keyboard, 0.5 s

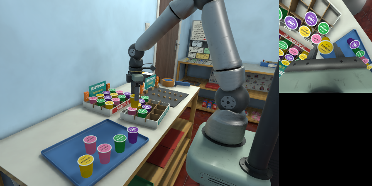R -11 340 857, 0 100 -1, 30 0 -95, 53. Base. Camera 1262, 1 35 94, 100 -4 0

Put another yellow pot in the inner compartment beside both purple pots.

> d78 f5 w111 q3 x13
